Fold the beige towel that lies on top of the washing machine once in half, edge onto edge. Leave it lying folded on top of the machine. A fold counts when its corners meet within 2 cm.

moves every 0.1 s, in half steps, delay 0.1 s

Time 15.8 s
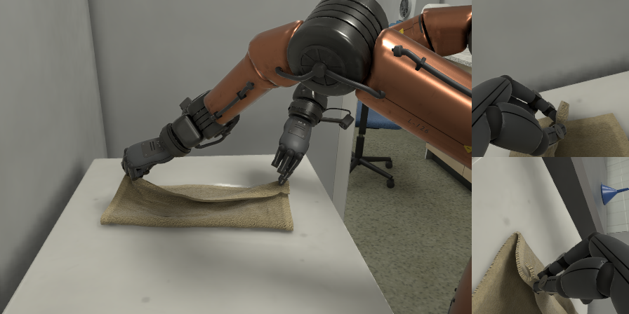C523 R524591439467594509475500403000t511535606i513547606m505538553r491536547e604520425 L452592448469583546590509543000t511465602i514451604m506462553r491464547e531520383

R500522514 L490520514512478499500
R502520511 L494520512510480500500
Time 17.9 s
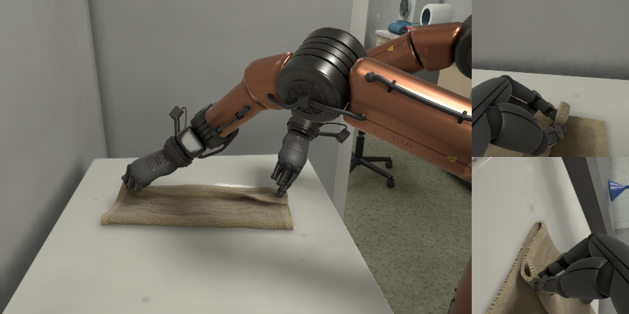C523 R525599445467594509475500403000t511535606i513547606m505538553r491536547e603526429 L449600453456576547573501568000t511465602i514451604m506462553r491464547e530531393

R502498520 L502498520
R502508518 L501508519
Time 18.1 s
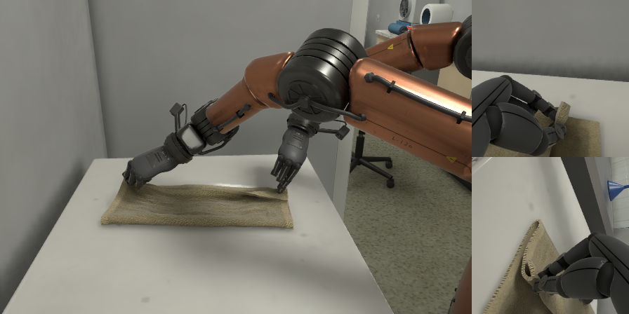C523 R525598447467594509475500403000t511535606i513547606m505538553r491536547e603527431 L450599455456576547573501568000t511465602i514451604m506462553r491464547e530532394

R501508509 L501508512
hold
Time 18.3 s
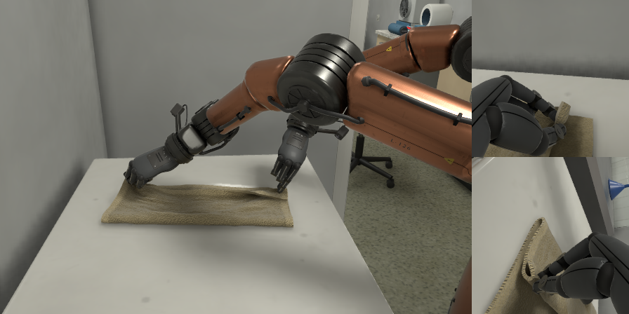C523 R525599449467594509475500403000t511535606i513547606m505538553r491536547e603527432 L450600457456576547573501568000t511465602i514451604m506462553r491464547e530533395

hold
R500498500
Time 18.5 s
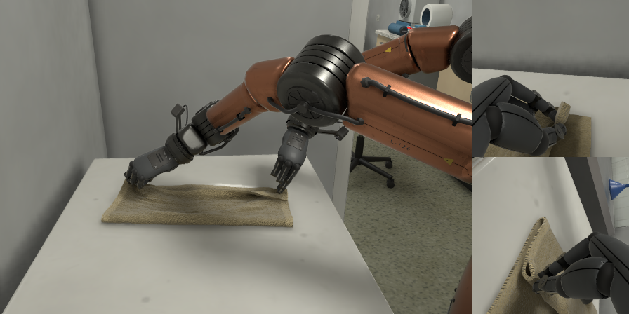C523 R525600448467594509475500403000t511535606i513547606m505538553r491536547e603528432 L450600457456576547573501568000t511465602i514451604m506462553r491464547e530533396

hold
Rt503517494i503484494 Lt503495499i500506498r500500501
R501500497t502500499i501499499m500500502r500499503 L501498502t502507501i499496500m500501504r500501504
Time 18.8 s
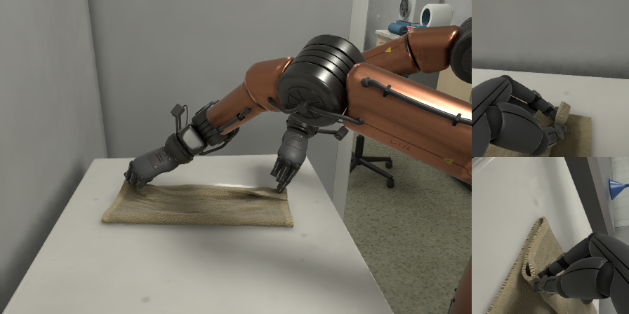C523 R525599449467594509475500403000t511535606i513547606m505538553r491536547e603528432 L450600457456576547573501568000t511465602i514451604m506462553r491464547e530533396

R501498494t501481500i499516500m500499505r500499504 Lt502520503i499484502m500500505r500502507
R500498493504500499500t501476499i498521499m500498507r500497506 L501498504t502524502i499481502m500501506
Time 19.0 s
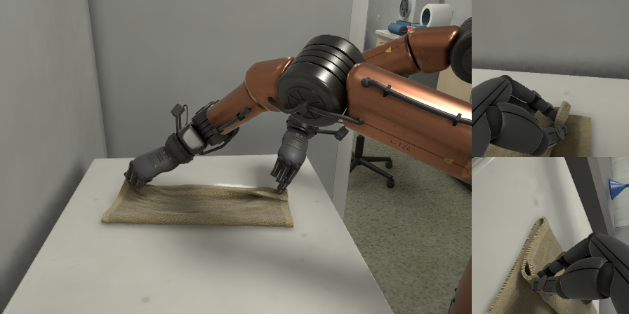C523 R525599448467594509475500403000t512533606i514549606m505538555r491535549e603528432 L450600457456576547573501568003t512471603i514447604m506463556r491465550e530533396

R499498491510500500500t500474498i498522498m500499506r500498506 Lt500520501i499484501r500501505
R500500490513500501500t500486498i499512498m500500504r500499504 L501500504t500510500m500500504r500501503
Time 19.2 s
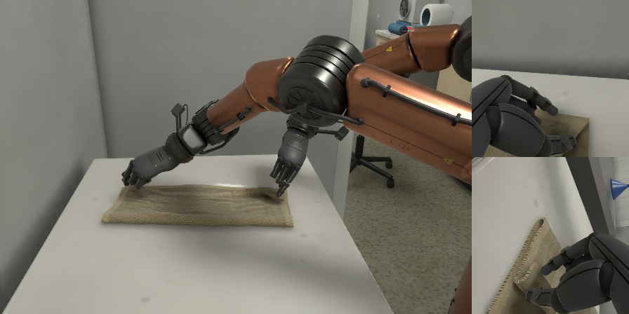C523 R525599447467594512475504403023t513515605i513565606m505536559r491533553e603526430 L450600458456576547573501568025t513486605i513434606m506463559r491466554e530533396

R500500490514500500500t500494499i500504499m500500503 L501500504m500500503
R500502490519500499500t500499500r500501501 L501500504
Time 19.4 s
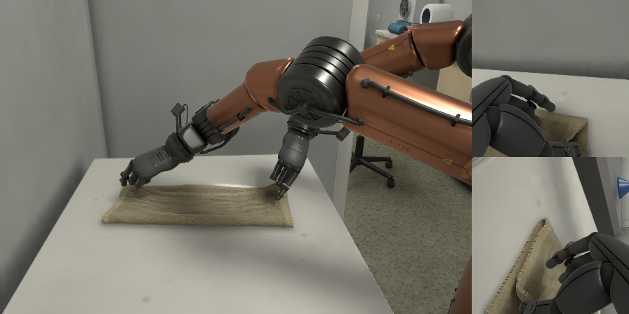C523 R525600447467593516475507404030t513510604i512569605m505537561r491533555e603525428 L450600458456576547573501568029t513489605i513432605m506463560r491466555e530534396

R500504490522500500500 L501500504
R500506490522500500500 L501500504
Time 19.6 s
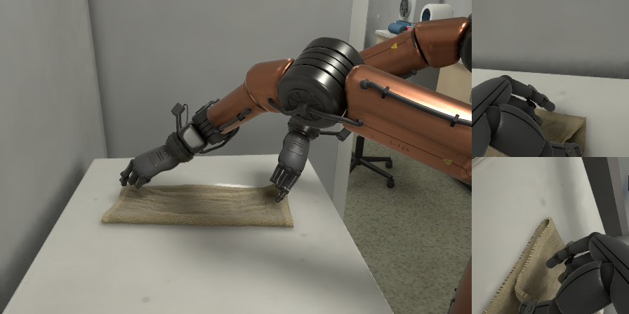C523 R525600446467592523475515404031t513509604i513569605m505536562r491534555e602523425 L450600459456576547573501568030t513490605i513431605m506463562r491466555e530534397

R501506497519500499500 L502500506
R500502507513500498500 L501500509
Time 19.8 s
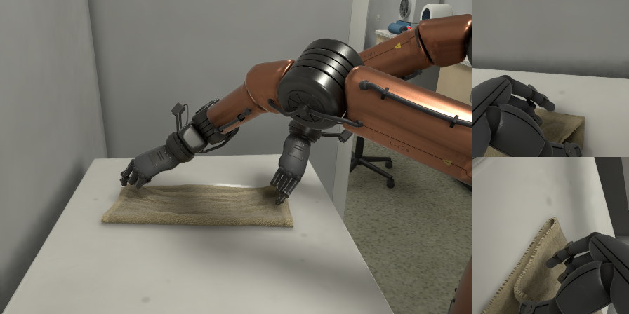C523 R525601445467590530475522406031t513510604i513569605m505536562r491534556e602522421 L450600459456576547573501568030t513490605i513431605m506463562r491466555e530535397

R502500518 L502500511
R502500528 L501500512
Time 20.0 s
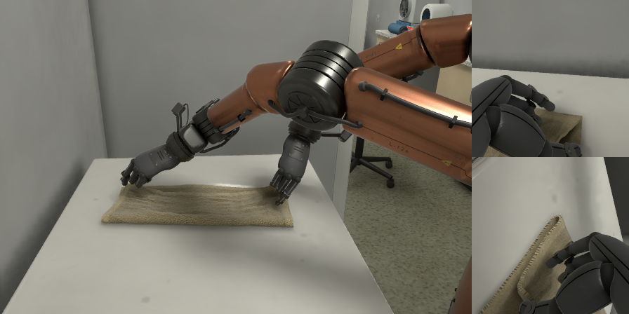C523 R525601447468589534475526407031t513510604i513569605m505536562r491534556e602522420 L450600461456576547573501568030t513490605i513431605m506463562r491466555e531536398

R502500542 L501500512
R502498552 L502498513
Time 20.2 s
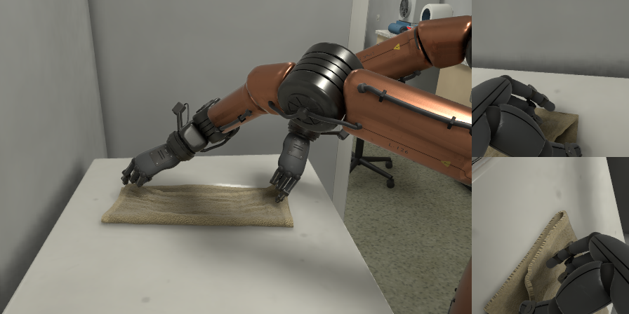C523 R525601452468589534475526407031t513510604i513569605m505536562r491534556e602523422 L450600462456576547573501568030t513490605i513431605m506463562r491466555e531537399

R503496557 L502494513
R503496557 L501492512
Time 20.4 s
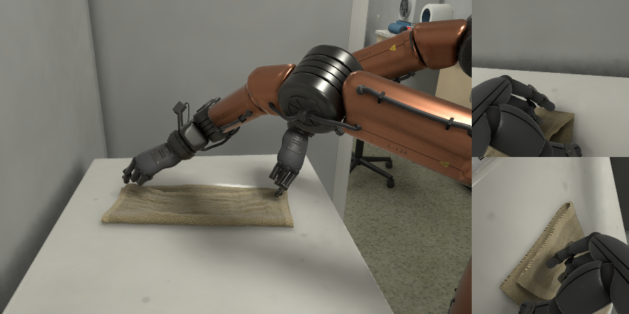C523 R525601457468589534475526407031t513510604i513569605m505536562r491534556e602524424 L450600463456576547573501568030t513490605i513431605m506463562r491466555e531537400

R502494552 L501490512
R503492547 L501484512
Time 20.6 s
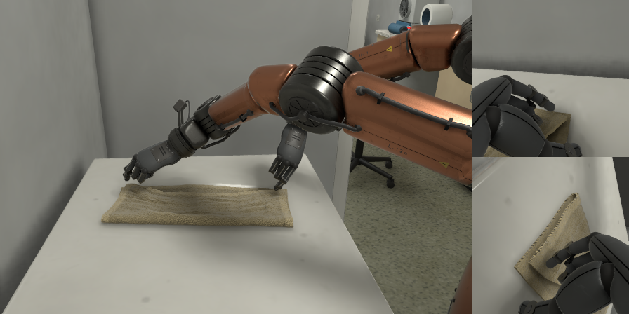C523 R525600463468589533475526407031t513510604i513569605m505536562r491534556e602527429 L450599464456576547573501568030t513490605i513431605m506463562r491466555e531538401

R502482535 L501478512
R501466523501500502500 L501470509
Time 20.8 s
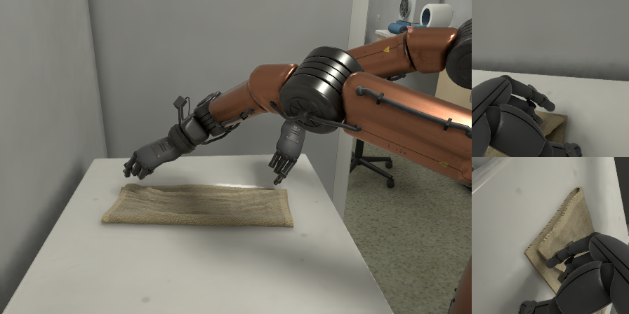C523 R526599467468589533475526407031t513510604i513569605m505536562r491534556e602530432 L450597466456576547573501568030t513490605i513431605m506463562r491466555e532538401

R502452513498500501500 L503460505
R502442503491500501500 L508442502
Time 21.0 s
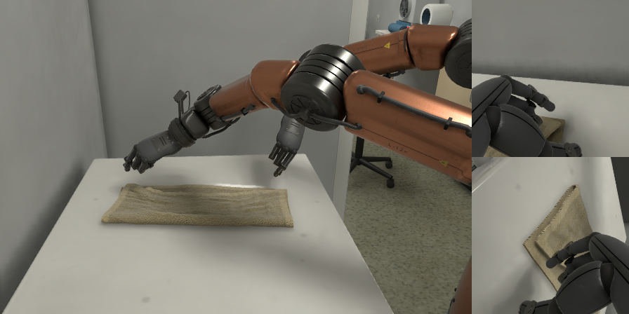C523 R526593470468589533475526407031t513510604i513569605m505536562r491534556e603529435 L450593467456576547573501568030t513490605i513431605m506463562r491466555e533536402

R506440498484500501500 L519432499
R513438494478500500500 L533434499
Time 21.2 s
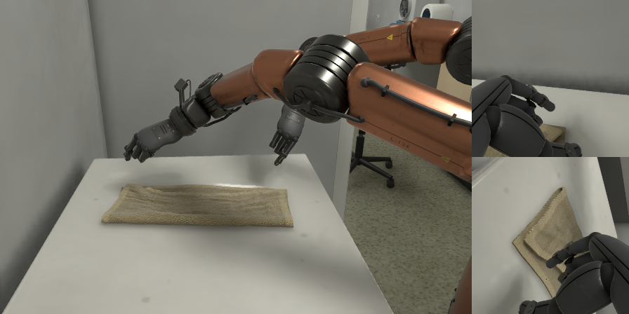C523 R526587470467590528475520405031t513510604i513569605m505536562r491534556e604528437 L452585467456576547573501568030t513490605i513431605m506463562r491466555e534531400

R516442489476500500500 L543442499
R521450485477500501500 L548454499
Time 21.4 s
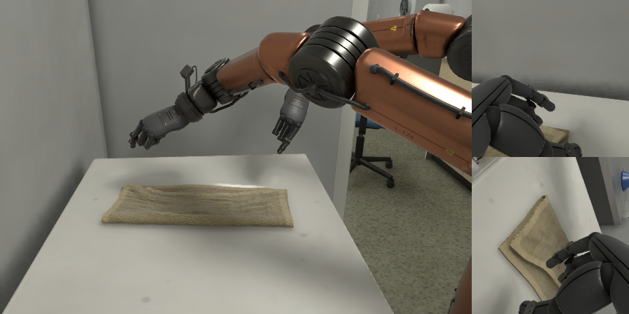C523 R528582469468592522475514404031t513510604i513569605m505536562r491534556e605528438 L456580467456576547573501568030t513490605i513431605m506463562r491466555e534528399

R521460485481498501500 L543468499
R517474486486498500500 L534478501
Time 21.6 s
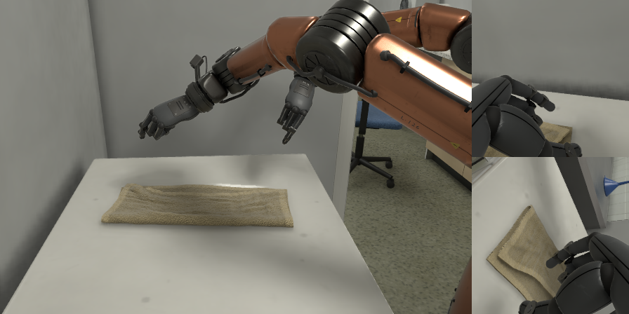C523 R531576466467594512475504403031t513510604i513569605m505536562r491534556e608524440 L462575467456576547574501568030t513490605i513431605m506463562r491466555e537520397

R512486492490500500500 L522488500
R505494497
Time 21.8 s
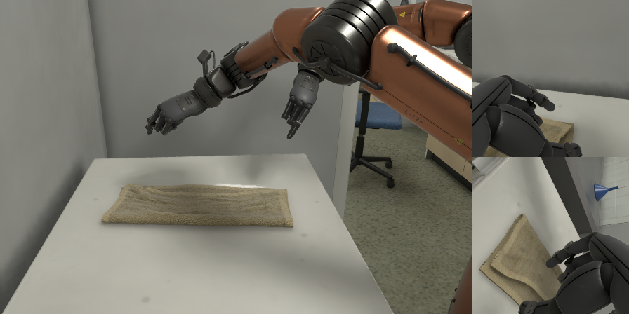C523 R532574465467594509475501403031t513510604i513569605m505536562r491534556e609524440 L464574467456576547574501568030t513490605i513431605m506463562r491466555e538519396

hold
L500500500
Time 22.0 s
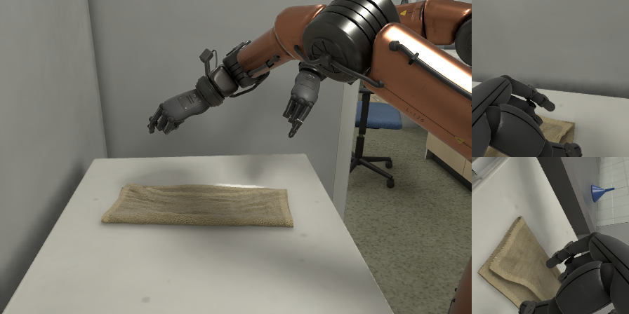C523 R532574465467594508475500403031t513510604i513569605m505536562r491534556e609523440 L465574467456576547573501568030t513490605i513431605m506463562r491466555e538518396

hold
hold
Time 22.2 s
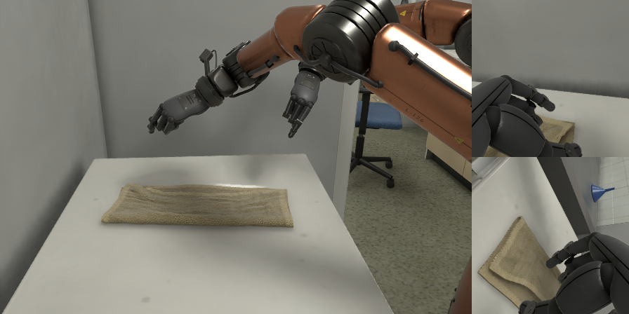C523 R532574465467594508475500403031t513510604i513569605m505536562r491534556e609523440 L465574467456576547573501568030t513490605i513431605m506463562r491466555e538518396

hold
hold
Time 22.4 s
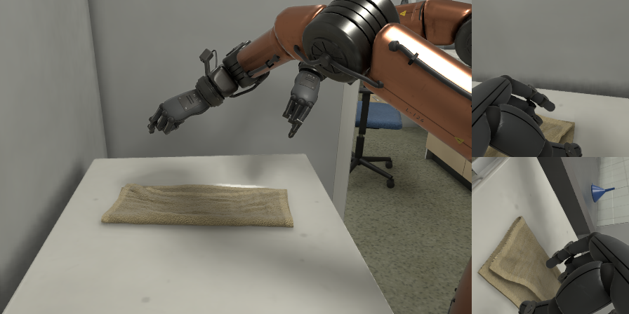C523 R532574465467594508475500403031t513510604i513569605m505536562r491534556e609523440 L465574467456576547573501568030t513490605i513431605m506463562r491466555e538518396

hold
L500498500
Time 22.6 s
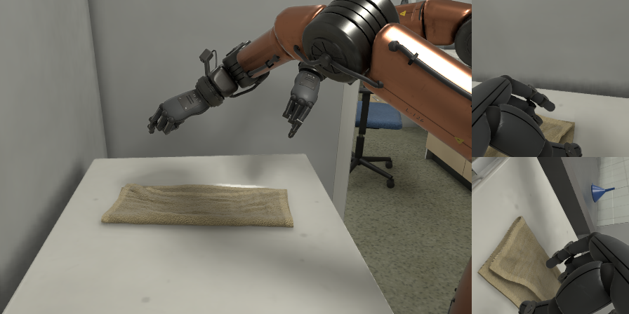C523 R532574465467594508475500403031t513510604i513569605m505536562r491534556e609523440 L465574467456576547573501568030t513490605i513431605m506463562r491466555e538518396

done
